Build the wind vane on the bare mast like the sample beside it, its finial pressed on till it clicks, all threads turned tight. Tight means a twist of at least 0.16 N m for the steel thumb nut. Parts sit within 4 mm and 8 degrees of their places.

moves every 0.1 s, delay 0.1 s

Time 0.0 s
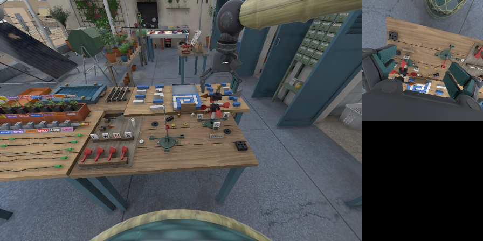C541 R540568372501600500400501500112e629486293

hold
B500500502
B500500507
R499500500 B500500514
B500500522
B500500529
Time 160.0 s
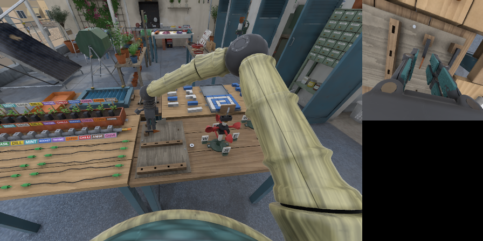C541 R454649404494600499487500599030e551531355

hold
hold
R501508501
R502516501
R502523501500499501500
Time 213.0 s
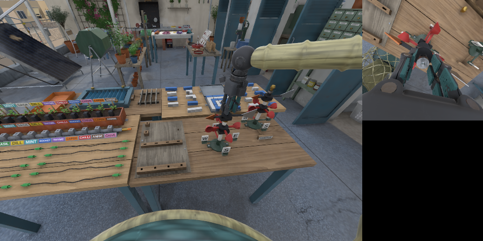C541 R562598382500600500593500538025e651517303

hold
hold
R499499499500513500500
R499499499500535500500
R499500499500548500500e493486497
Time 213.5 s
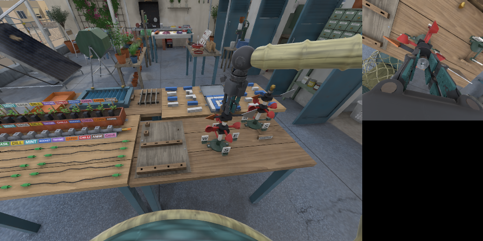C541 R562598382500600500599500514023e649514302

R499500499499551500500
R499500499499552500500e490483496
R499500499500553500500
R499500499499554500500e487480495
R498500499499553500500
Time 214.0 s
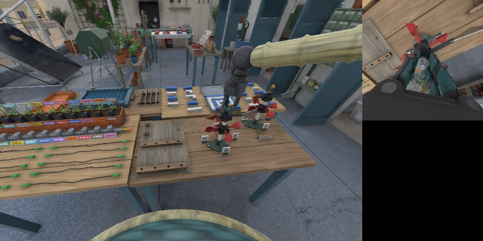C541 R562598383500600500564500423023e644505300

R498500499499553500500e484478495
R498500499499554500500
R498500499499554500500e479476495
R498500499499555499500
R497500499499556500500e473473495
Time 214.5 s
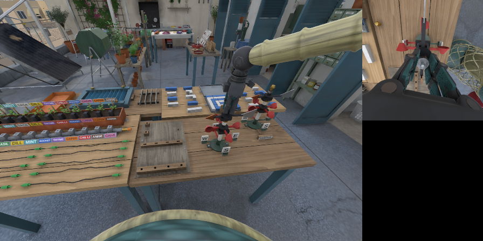C541 R562598383500600501477500403023e636495298

R497500498499557500500
R497501498498557500500e466472495
R497501498498557500500
R497501498498556500500e460474496
R496501498498557500500
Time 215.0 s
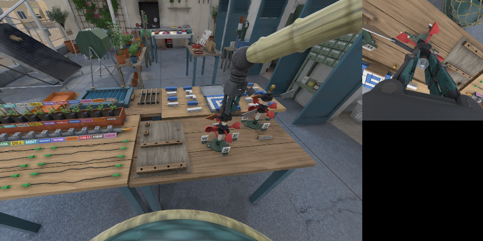C541 R562598383500600501401500485023e614476294

R496501498498557500500e454476497
R496501498499556500500e453479497
R496501498499557500500e449481498
R496501498498557500500e446484499
R496502498498557500500e445487499
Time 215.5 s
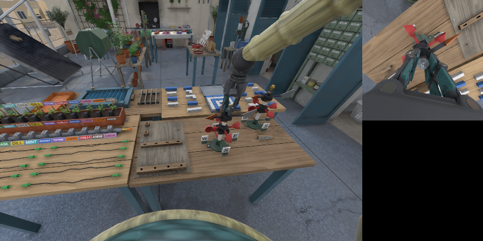C541 R563598383500600500441499581023e587465291

R496502498499557499500e445490500
R496502498498557499500
R496502498498557500500
R495502498498557500500
R495502498498556500500e444503504
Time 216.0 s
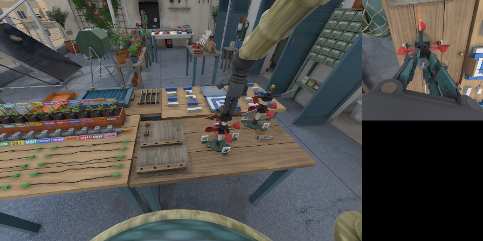C541 R563598383500600501546499589023e557461291

R495502498498553500500e449506505
R496502498498535500500e465506504
R495502498498513500500e486504503
hold
hold
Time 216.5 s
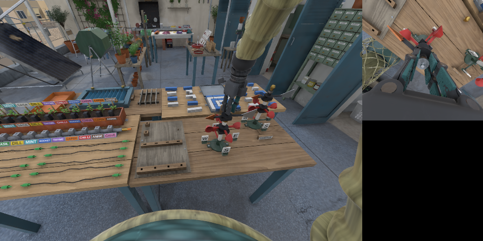C541 R563598383501600501584499554023e542463292

R495502498499499501513
hold
hold
hold
R500501500500497500500
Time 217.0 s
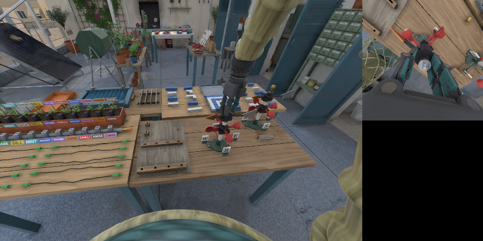C541 R562598382500600500584500554036e542463292

R500501500500478500500
R499500500500456501500
R500499500500446501500e555495498
R501499500501442501500
R500499500501442501500
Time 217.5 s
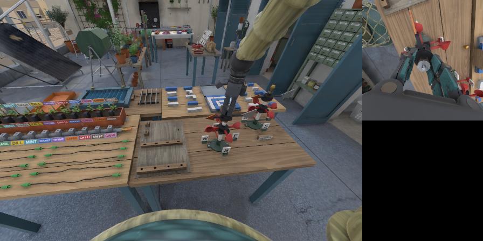C541 R562599382500600500522500598036e564462292

R499499500501443500500e555506499
R500499500501444500500
R501500500500444501500
R500500500500444501500e553515503
R499500500501444500500
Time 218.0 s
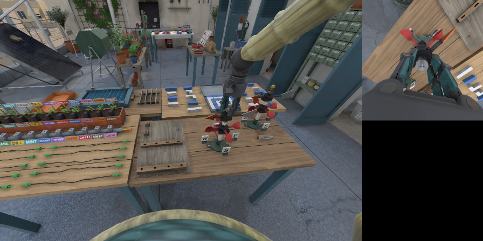C541 R562599382500600500423500564036e593467292

R500500499501445500500e550521504
R500499499500444500500
R501500500500444501500
R500500501500444501500e544528506
R499500500501444500500
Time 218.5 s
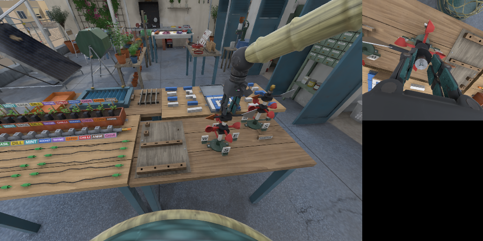C541 R562599382500600500408500462036e619480295

R500500500501444500500e536529506
R500500500500443500500
R500500500500444500500
R499500500500445501500e527528506
R499499500500446501500
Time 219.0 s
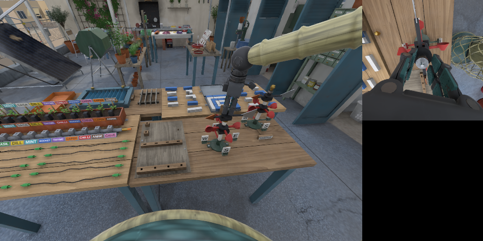C541 R562598382500600500490500400036e636496298

R501500500501446500500e521525506
R500500500501446500500
R499500499500447500500
R499500499500446500500e514522505
R500500500500447500500
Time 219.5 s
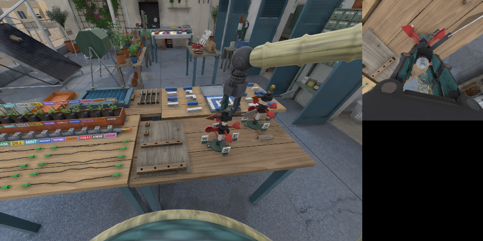C541 R562599382500600500574500433036e644506301

R501500500500448500500e512520504
R500500500500449500500
R499500500500448500500
R499500500500455500500e508515504
R499500500500475501500
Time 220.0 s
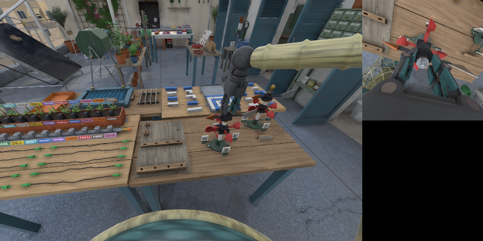C541 R562598382500600500597500525036e650515303

hold
hold
hold
hold
R500499500500500500479
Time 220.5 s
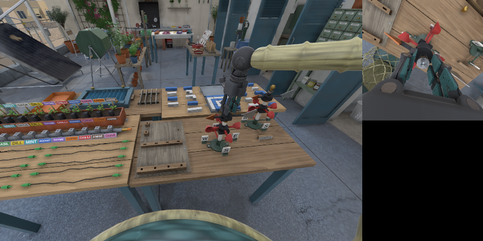C541 R562599382500600500593500538036e651519304

hold
hold
hold
hold
R499500499500516500500
R499500499500537500500
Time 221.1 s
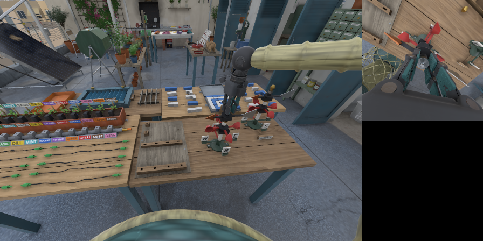C541 R562599382500600500594501535022e651517303

R499500499500549499500e492485497
R499500499500551499500
R499500499499552500500
R499500499499553500500e488481496
R499500499499554499500
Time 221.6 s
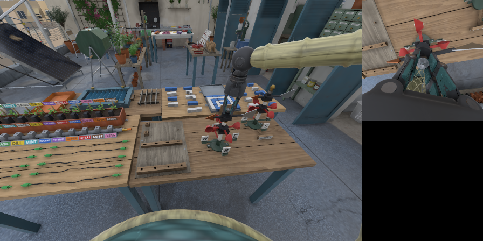C541 R562599382500600500584501446022e646508301

R499500499499554500500e485479496
R498500499499554500500
R498500499499554500500e481478496
R498501499499554500500
R498501499499555500500e477475496
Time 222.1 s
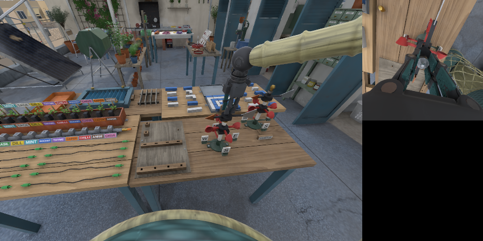C541 R562599383500600501496501400022e636495298

R498501499498556500500
R498501498498556500500e470473495
R497501498499557500500
R497501498499557500500e464473495
R497501498498557500500
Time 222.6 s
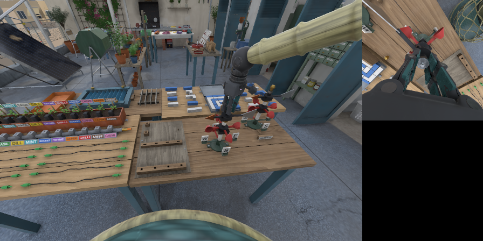C541 R562599383500600501410500457022e619480294

R497501498498556500500
R496501498498557500500e454476497
R496502498499556500500e454480497
R496502498499556500500e450481497
R496502498498557500500e448483499
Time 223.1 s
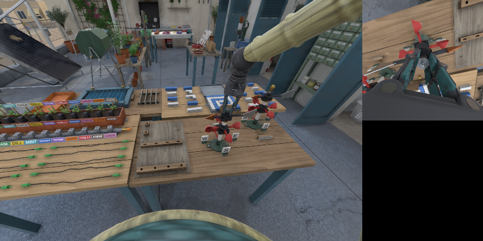C541 R562598383500600501420500559022e594467292

R496502498498557500500e446486500
R495502498499556500500e445489500
R495502498499556500500e445492501
R495502498498557500500e444496502
R495502498498557500504e443499503
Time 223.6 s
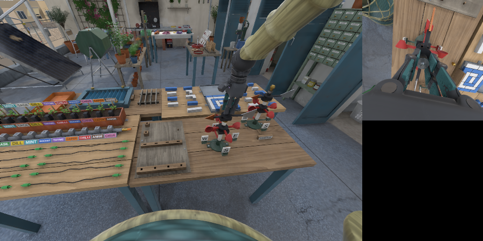C541 R563599383500600501505499600022e571462291

R495503498498556500500e444503504
R495503498498553500500e447505505
R495503498498533500500e467505504
hold
hold
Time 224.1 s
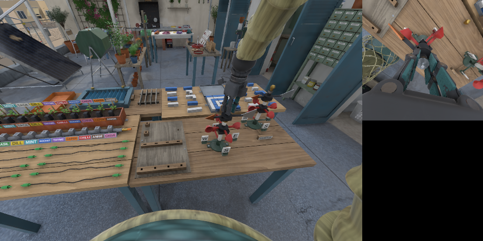C541 R563598383501600501584499554022e544463292

R495502498499500501500
hold
hold
R495502498499499501513
hold
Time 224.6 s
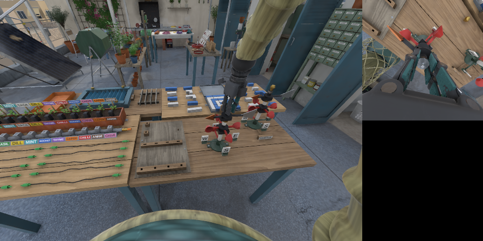C541 R563598383501600501584499554022e544463292

R496502499
hold
R500501500500487500500
R500500500500464500500
R500499499500448501500e552496498
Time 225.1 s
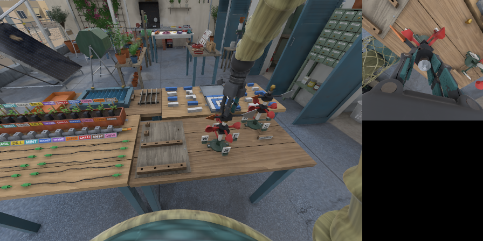C541 R562599382500600500579500561035e546463292

R500499500501443501500
R500499500501443501500e557502499
R499499500500443500500
R500500500501444500500e555509501
R500500500501444501500
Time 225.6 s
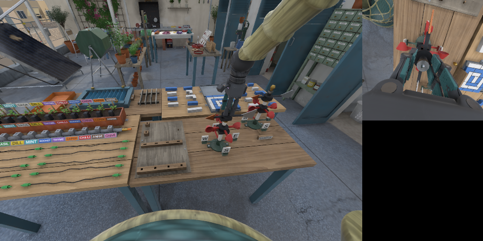C541 R562599382501600500475500597035e581464292

R501500500500445501500
R500500500500444500500e552518504
R499500500501444500500
R500499500501444501500
R500499500500444501500e547526506
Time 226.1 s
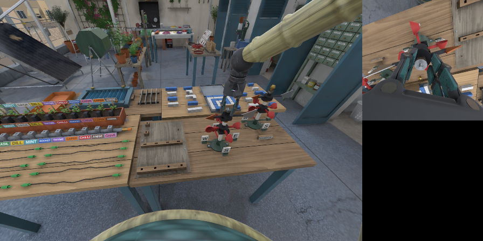C541 R562599382500600500406500534035e604471293

R500500500500444500500
R500500500501444500500e540529506
R499500500501444500500
R500500500500444500500e533529507
R500500500500443500500
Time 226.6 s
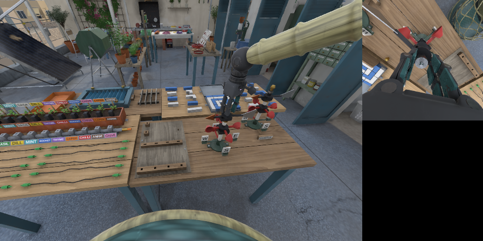C541 R562599382500600500434501425035e630490297

R500500500500445501500
R500500499500446501500e524527506
R500500500501447500500
R500500500501446500500e518524505
R499500500500446500500
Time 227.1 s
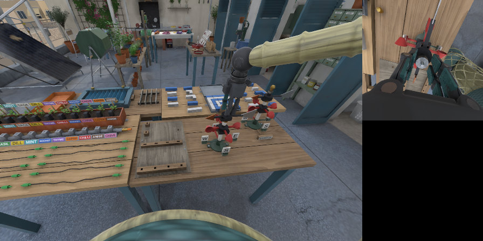C541 R562599382500600500533500406035e642504300

R500500500500446500500e514522505
R500500500500447500500
R500500500500448500500e512520505
R499499500500448500500
R500500500500448500500
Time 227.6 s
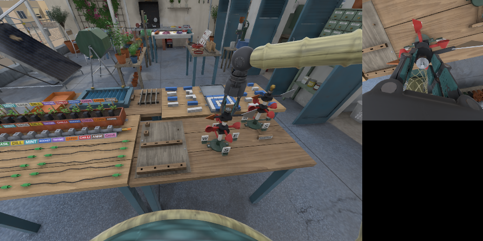C541 R562599382500600500598500479035e649514303

R500500499500450500500e509516503
R499500499500466501500
R500500500500487501500
hold
hold
